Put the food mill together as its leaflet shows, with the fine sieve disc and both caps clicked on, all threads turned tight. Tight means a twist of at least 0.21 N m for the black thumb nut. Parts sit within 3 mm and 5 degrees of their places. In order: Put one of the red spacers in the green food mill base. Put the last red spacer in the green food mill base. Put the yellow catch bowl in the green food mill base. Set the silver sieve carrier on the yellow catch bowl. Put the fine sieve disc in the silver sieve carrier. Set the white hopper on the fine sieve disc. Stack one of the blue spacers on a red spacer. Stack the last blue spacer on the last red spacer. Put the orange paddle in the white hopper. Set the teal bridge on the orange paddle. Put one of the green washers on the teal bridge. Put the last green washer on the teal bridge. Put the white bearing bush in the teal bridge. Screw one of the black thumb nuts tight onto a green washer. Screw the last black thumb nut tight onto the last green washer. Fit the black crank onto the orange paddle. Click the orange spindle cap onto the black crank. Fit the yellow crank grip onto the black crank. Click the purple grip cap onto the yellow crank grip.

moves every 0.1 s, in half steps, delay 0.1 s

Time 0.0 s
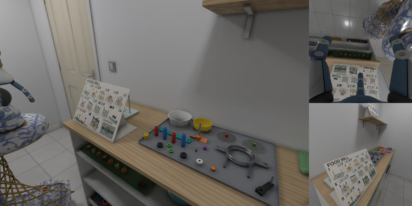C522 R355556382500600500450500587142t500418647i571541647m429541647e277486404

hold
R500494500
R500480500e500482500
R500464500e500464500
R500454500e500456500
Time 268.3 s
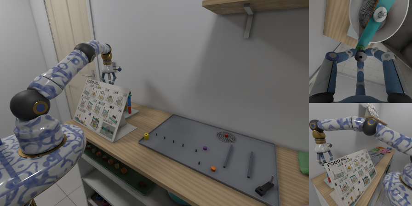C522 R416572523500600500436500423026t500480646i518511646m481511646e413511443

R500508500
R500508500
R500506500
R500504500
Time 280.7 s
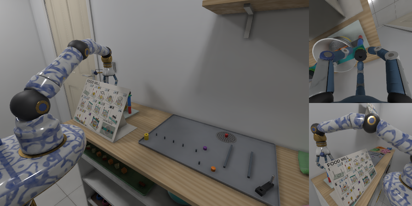C522 R416577523501600501490499600042t500470646i525515647m475514646e406507442

R500500500498384499500
R500500500498384499500
R500498500501384498500
R501498498501382498500
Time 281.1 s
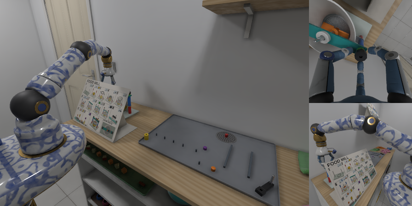C522 R416577523501600500424500565042t500470646i525515647m475514646e409509442

R499500497498382499500
R500500500498384499500
R500500500500384500500
R500500500500388500500t500502500i498498500m502499500
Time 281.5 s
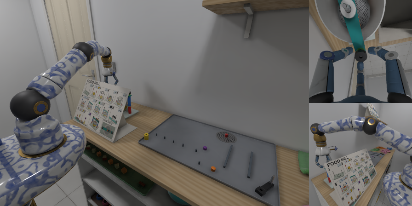C522 R416577523501600500404501471042t500470646i525515647m475514646e412510442

R500500500501410498500t500504500i496497500m503498500
R500500500501438498500m503498500
R501498498500468500500t500504500i495498500m503498500
Rt500504500i496498500m503498500
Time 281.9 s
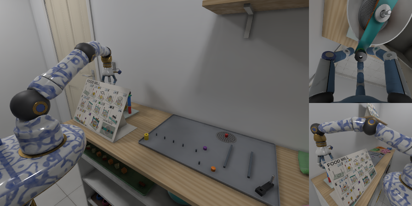C522 R416577523501600501438501422035t500474646i522512647m478512646e414510442

Rt500504500m504498500
Rt500501500i497498499m503499499
R500500500500506500500t500507497i489493494m511494495
R500500500500538500500t500510495i485491492m515492492
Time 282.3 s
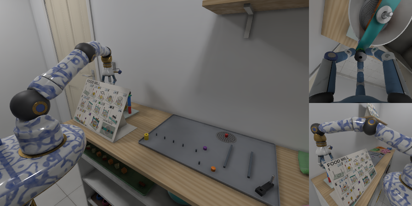C522 R416577523501600501439501421029t500478646i519511647m479512647e415510442

R500500500500572500500t500508497i487493494m513493494
R500500500500596500500t500508497i485494493m513492494e496498501
R500498500502610501500t500510495i481492490m516490491
R502498501502616501500t500513494i479491489m518489490
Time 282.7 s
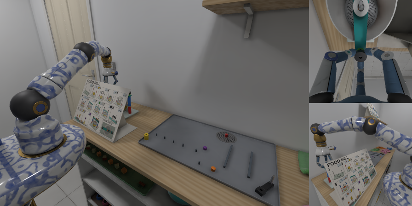C522 R416577523501600500405501468026t500480645i519509646m482511645e413510442

R500498500499618502500t500514493i477490487m520487488
R500498500499618502500
R502498501502618501500i477491487
R500498500502616501500
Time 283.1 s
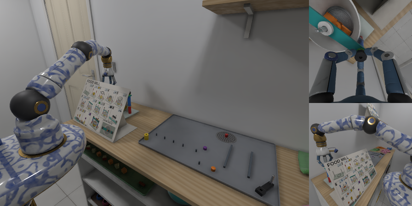C522 R416577523501600500415500553025t500480645i519509645m482511645e411509442

R502498501500618500500
R501498503500616500500
R502498501502618501500
R502498501502618501500
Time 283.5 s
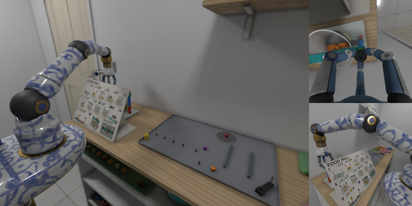C522 R416577523501600500487500599025t500480645i518508645m482510645e407508443

R502498501499618502500i476491487
R502500501499616502500
R502500501502616501500
R502498501502618501500
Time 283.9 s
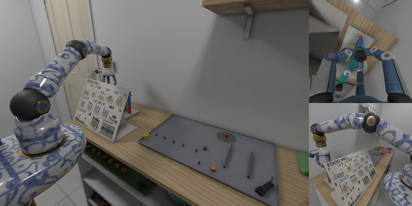C522 R416577523500600500569500573025t500480645i518508645m481510645e404507443

R503498499500618500500
R503500499500618500500
R500500500500616500500
R500498500500618500500
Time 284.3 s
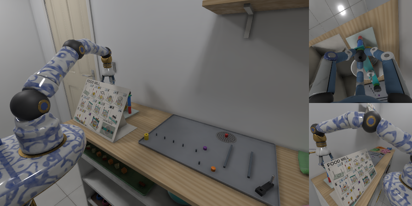C522 R416577523501600501600499503025t500479645i518508645m481510645e400507444

R500500500500616500500
R501500498502616501500t500515493i477492487m522489488
R501498498502612501500t500511495i482493491m517492491
R500498500500590500500t500504499i493498498m506497498
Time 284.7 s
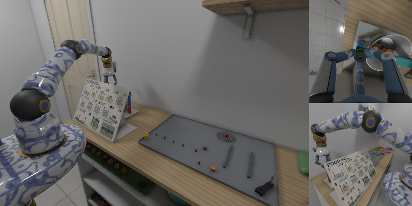C522 R416577523500600501557501418025t500480645i517509645m481510645e397507444

R500500500500562500500t500499500i501500500m499500500
R500500500500532500500t500499500i501500500m499500500
R500500500500510500500t500498500i501501500m499500500
Rt500498500i501501500m498500500
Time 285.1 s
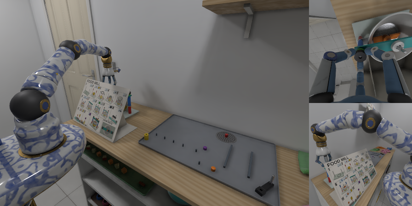C522 R416577523501600501522501402029t500478645i520509646m480511646e395508445

Rt500496500i503502500m497501500
Rt500498500m497501500
Rt500498500i504503500m498502500
R500498500500494500500t500497500i503503500m498502500
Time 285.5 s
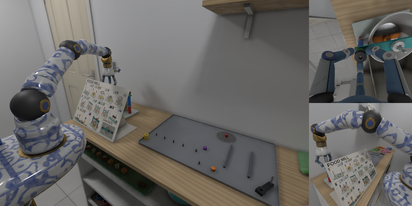C522 R416577523501600501521501402035t500475645i522511646m477512646e395508445

R500498500500464500500t500497501i502503500
R501498498500428500500t500497501
R501498498500402500500i501501501m499501501
R503498499501390498500
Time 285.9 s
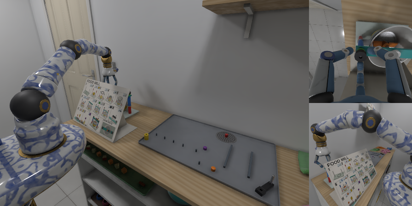C522 R416577523500600501556500417041t500471646i525514646m475514646e396507444

R500500500501386498500i501501500
R500500500498382499500
R500500500498384499500
R502500501500382500500
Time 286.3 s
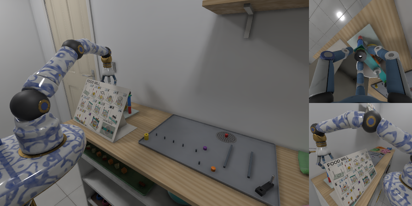C522 R416577523501600500599499489043t500471646i526515646m474514647e399507444

R500500500500382500500
R501500498501384498500
R500500500501384498500
R500498500498384499500
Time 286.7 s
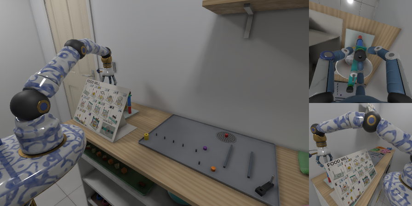C522 R416577523501600501571498570043t500471646i526515646m474514647e403507443

R500498500498384499500
R501500498500382500500
R501500498500382500500
R500500500501384498500
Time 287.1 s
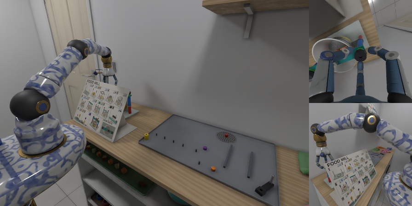C522 R416577523501600501490499600043t500471646i526515646m474514647e406507442

R500500500499384497500
R500498500498384499500
R500500500500384500500e523508499
R500500500500384500500
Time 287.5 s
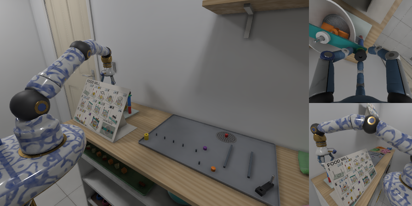C522 R416577523501600500423500564043t500471646i526515646m474514647e409508442

R501500498501382498500
R500500500501384498500
R500498500498384499500
R500500500498388499500t500502500i498499500m503499499
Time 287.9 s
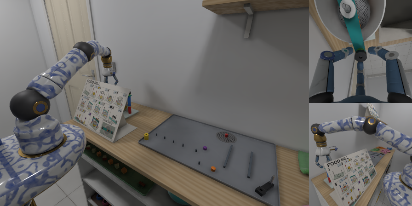C522 R416577523501600501404501471043t500471646i526515646m474514647e413509442

R500500500501410498500t500504500i496498500m505498499
R501500498500438500500t500504500m505498500
R500498500500468500500t500504500i496498500m504498500
R500500500t500504500i496498500m503498500
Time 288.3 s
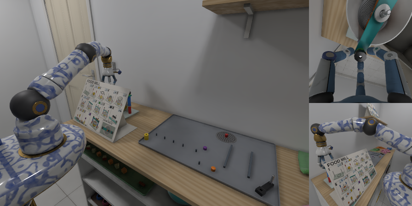C522 R416577523501600500438501422035t500475646i523513646m479513646e415511442

Rt500504500i496498500m503498500
Rt500503499i496498498m504497498
R500500500500506500500t500508497i490494495m512493495
R500500500500538500500t500509496i489493495m513493494
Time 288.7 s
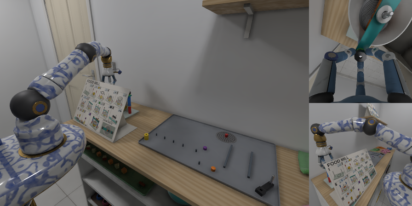C522 R416577523501600501439501421029t500478647i519511646m480511647e415511442

R500498500500572500500t500510496i488493495m513492494
R502498501502596501500t500511495i486493494m514491493
R502500501502612501500t500512495i484492492m514490492
R503498499499616502500t500513494i483492491m515488491
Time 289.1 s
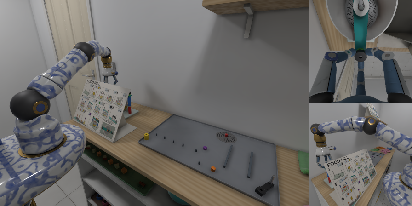C522 R416577523501600501405502467026t500479646i519510646m483512646e413510442

R500498500499618502500i482491491m516487490
R500500500500618500500i483491491
R500500500502616501500m516488491
R502498501502616501500i484492491
